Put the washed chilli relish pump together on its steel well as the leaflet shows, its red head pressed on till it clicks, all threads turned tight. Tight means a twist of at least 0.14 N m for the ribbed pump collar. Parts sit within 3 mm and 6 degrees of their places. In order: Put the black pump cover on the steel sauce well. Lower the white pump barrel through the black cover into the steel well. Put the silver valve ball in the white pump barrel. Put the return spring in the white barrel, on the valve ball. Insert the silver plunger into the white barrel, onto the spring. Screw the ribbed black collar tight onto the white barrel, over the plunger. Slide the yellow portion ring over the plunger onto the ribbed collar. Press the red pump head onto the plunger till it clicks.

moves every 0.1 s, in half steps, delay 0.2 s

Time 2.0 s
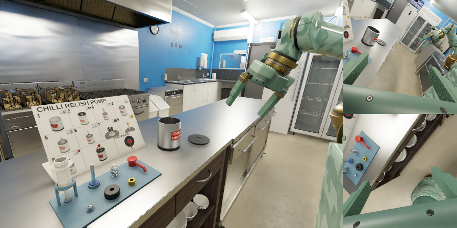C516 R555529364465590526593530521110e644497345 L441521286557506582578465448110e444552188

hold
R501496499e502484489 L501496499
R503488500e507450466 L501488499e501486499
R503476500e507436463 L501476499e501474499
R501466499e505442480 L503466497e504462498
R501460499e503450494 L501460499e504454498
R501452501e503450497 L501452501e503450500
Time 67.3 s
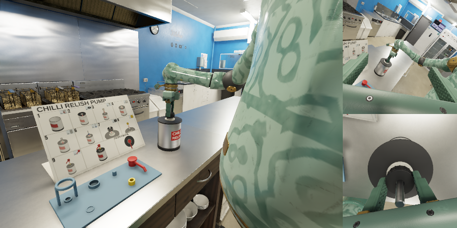C516 R498560453498600500530500595046e567513426 L436466307530506595590465474110e472493215

R506510497499608499500e501506496
R504510496499610499500e501508493
R504510496499610499500e501506496
R504510496497608500500e503504497
R504510496497610500500e503504497
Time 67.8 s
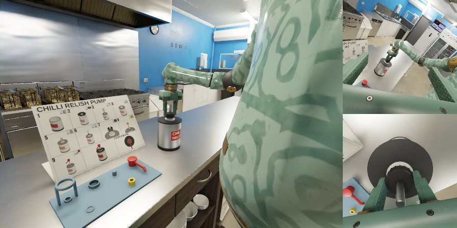C516 R499561453498600501590501543046e567513426 L436466307530506595590465474110e472493215

R501510496497610500500e501502499
R501510496497610500500e500504497
R501510496497608500500e501504496
R501510496497608500500e503504497
R501510496499610501500e503504497
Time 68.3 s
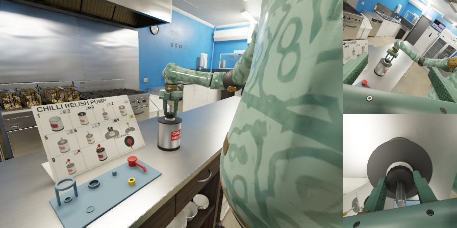C516 R499561453498600501584502446046e567513426 L437466307530506595590465474110e472493215

R500510497499610501500e503504497
R500510497497610500500e501502499
R500510497499610501500e501504499
R500510497499610501500e503504497
R500510497499608501500e501504496
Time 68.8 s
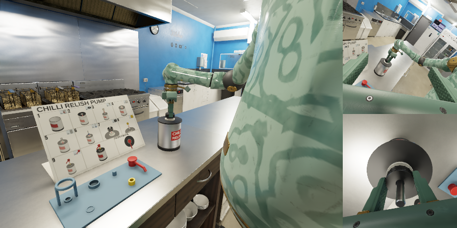C516 R499561452499600501500501400046e567512427 L437466307530506595590465474110e472493215

R499510499499612501500e501504496
R500510500499610501500e501504499
R500510500499610501500e503504497
R500510500499612501500e503504497
R500510500499610501500e503504497
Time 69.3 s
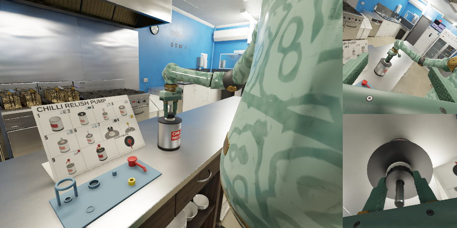C516 R499561452499600500416499446046e567512427 L437466307530506595590465474110e472493215

R501510501499610501500e504504498
R501510501499610501500e504504498
R503510500500610500500e504504498
R503510500500604500512e503504497
R503510500499566501500
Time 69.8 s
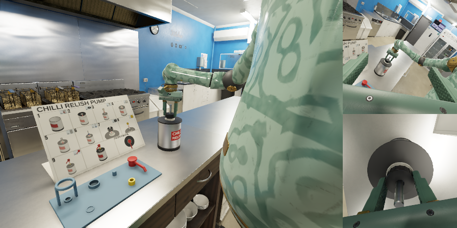C516 R499561452499600500410499543046e567512427 L436466307530506595590465474110e472493215

hold
R500500500501504501500
R500498500500494500500
R500498500500454500500
R500498500501412501500
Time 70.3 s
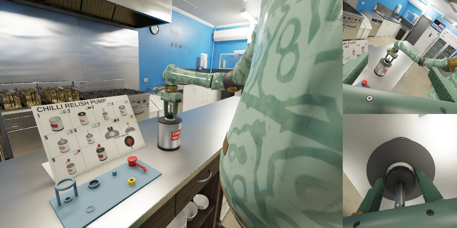C516 R499563452498600500433499574058e567513426 L436466307530506595590465474110e472493215

R503498500501394501500
R503498500500390500500e499502499
R500498500500388500500
R499498499500388500500
R500498500503388500500e499502499
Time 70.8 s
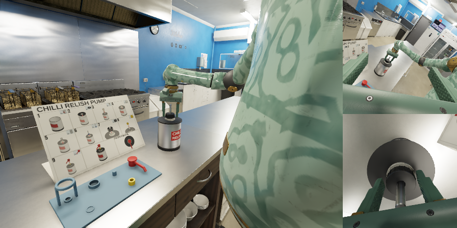C516 R499562452498600500400498499058e567512427 L436466307530506595590465474110e472493215

R501500501501388501500
R503500500500388500500
R501498499500390500500e497502497
R500498500500390500500
R500500500503388500500
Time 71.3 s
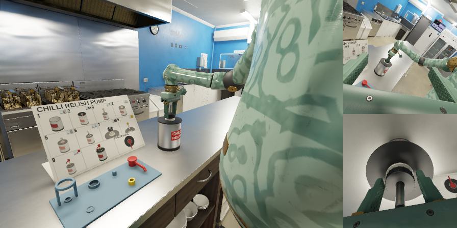C516 R499562452498600500451499413058e567512427 L436466307530506595590465474110e472493215

R500498500501388501500e500502500
R501498499500388500500
R501498499500388500500
R500498500501390501500e500502497
R500498500501388501500
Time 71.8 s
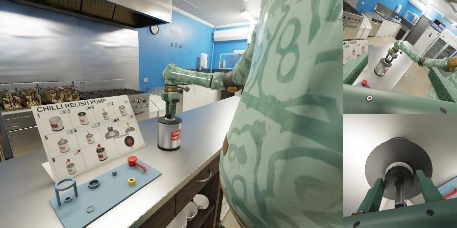C516 R499562452498600500550500413058e567513426 L436466307530506595590465474110e472493215

R501500499501388499500
R500500500500388500500e499502499
R500498500501390501500
R500498500501388501500
R503498500500388500500e500502497
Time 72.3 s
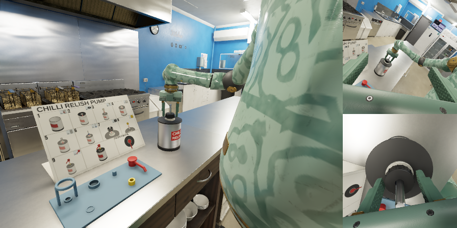C516 R499562452499600500599501489058e567513426 L436466307530506595590465474110e472493215

R503498500500388500500
R500500500501390501500
R500500500501388501500
R501500499500394500500e499504499
R501498499500434500500
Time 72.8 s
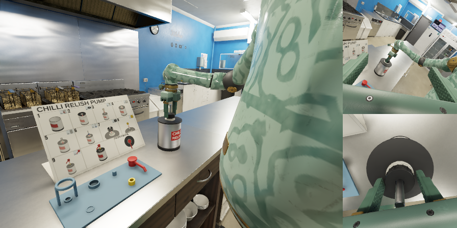C516 R499561452498600500551501586058e567513426 L436466307530506595590465474110e472493215

hold
hold
R500500500500500500460
R500500500500500500460
R500500500500500500460
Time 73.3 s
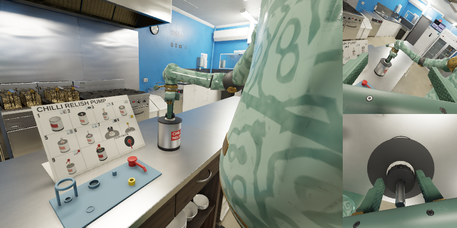C516 R499561452498600500514500599058e567513426 L436466307530506595590465474110e472493215

R501500499500500500490
R501500499500500500490
R501504499500500500490
R501506499
R501508499
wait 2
R501508499500546500500
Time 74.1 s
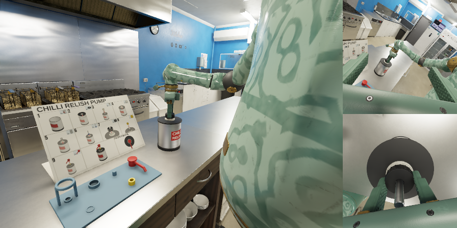C516 R499561452498600500513500599046e567513426 L436466307530506595590465474110e472493215

R501508499500594500500
R501508499500612500500e500506494
R501508499499612499500e498508493
R501508499499612499500e498504496
R503508500499614499500e500502497
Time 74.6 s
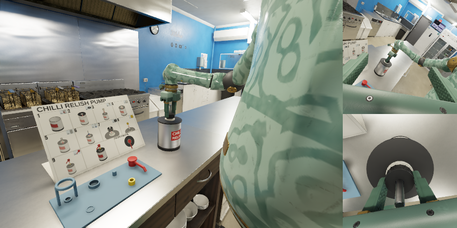C516 R499561452498600500570501571046e567513426 L436466307530506595590465474110e472493215

R503508500499614499500e500502497
R503508500499612499500e500504497
R503508500499612499500e500504497
R503508500497614500500e501502499
R503508500497614500500e501502499
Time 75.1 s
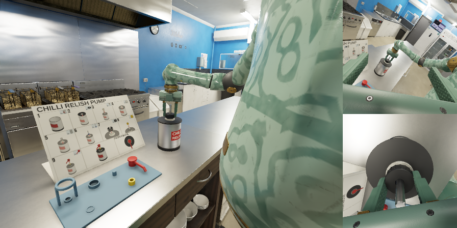C516 R499562452498600501597502476046e567514425 L436466307530506595590465474110e472493215

R503508500499612499500e500504497
R503508500499614499500e500504497
R504508498497614500500e503502497
R504508498497614500500e503502497
R504508498497612500500e503504497
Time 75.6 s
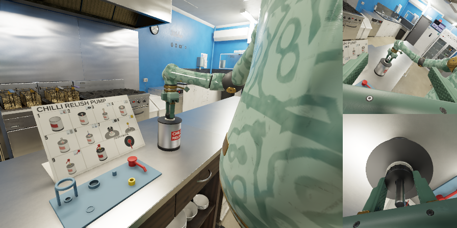C516 R498562452499600501528501404046e566514426 L436466307530506595590465474110e472493215

R504508498497614500500e503504497
R504508498497612500500e503504497
R503508497497612500500e503504497
R503508497499614499500e503504497
R503508497497614500500e503504497
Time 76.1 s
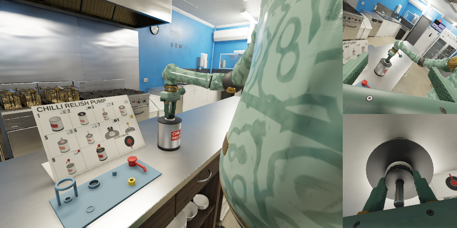C516 R499562453498600500432499427046e566514425 L436466307530506595590465474110e472493215

R503508497499612501500e504504496
R503508497499614501500e504504496
R503508497499612501500e503504497
R501508496499612499500e503504497
R501508496499606499512e501506496
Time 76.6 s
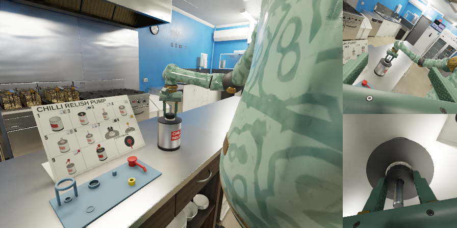C516 R499562453498600500402498522046e566514425 L436466307530506595590465474110e472493215

R501508496499568501500
hold
R501498501501504501500
R501498501500494500500
R500498500500454500500
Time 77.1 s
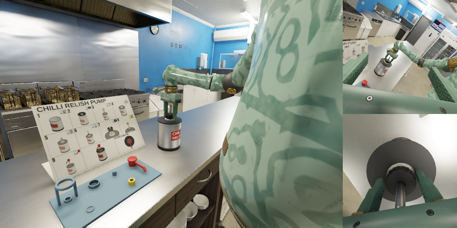C516 R499563452498600500433499574058e566515425 L436466307530506595590465474110e472493215

R500500500500412500500
R500498500501392501500
R500498500501388501500e500502497
R501498499500388500500
R501500499500388500500
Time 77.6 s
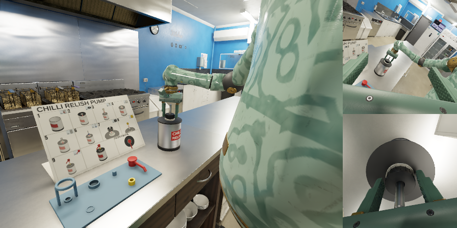C516 R499563452498600500402498520058e567514425 L436466307530506595590465474110e472493215

R501498501500388500500e500500500
R501498501501390501500
R500498500501388501500
R501500499501388499500e499500499
R500498500501388499500
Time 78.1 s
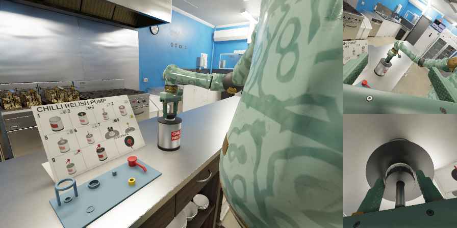C516 R499563452498600500433498425058e567514425 L436466307530506595590465474110e472493215

R500498500500388500500
R500498500500388500500e500502500
R501500499500390500500
R501500499501388501500
R500498500501388501500e501500499
